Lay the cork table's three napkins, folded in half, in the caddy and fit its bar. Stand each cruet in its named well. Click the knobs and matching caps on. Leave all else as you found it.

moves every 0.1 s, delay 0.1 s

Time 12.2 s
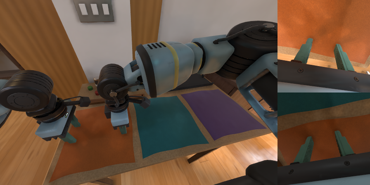C543 R485589299500600500520500402050e560519306 L441589291500600500520500402050e375535250 E489543

R500503500 L500503500
R500503500 L500503500
R500503500 L500503500
R500503500 L500503500
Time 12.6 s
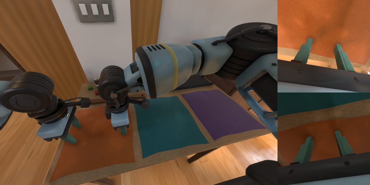C543 R485590299500600500520500402050e560519306 L441590291500600500520500402050e375535250 E489543

R500503500 L500503500
R500503500 L500503499
R500503500 L500503499
R500504500 L500503500
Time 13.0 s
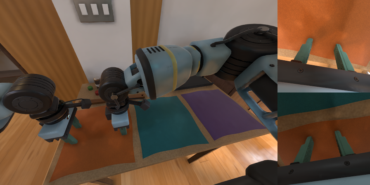C543 R485591299500600500520500402050e560520307 L440591291500600500520500402050e375536250 E489543

L500504501
R500503500
L500503500
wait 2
R500503500500500500490 L500503500500500500490
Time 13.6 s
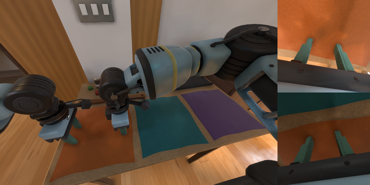C543 R485591299500600500520500402050e560520307 L440591291500600500520500402050e375536250 E489543

R500503500500500500490 L500503500500500500490
R500503500500500500490 L499503501500500500490
R500503501500500500490 L499503501500500500490
R500503501500500500490 L499503501500500500490
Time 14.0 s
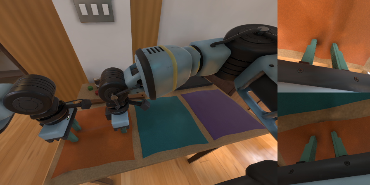C543 R485591299500600500520500402031e559520307 L440591291500600500520500402031e375536250 E489543

R500503501500500500490 L500503501500500501490
R500503501500500500490 L500503501500500501490
R500503501500500500490 L500503501500500500490
R500503501500500500493 L499503501500500500493
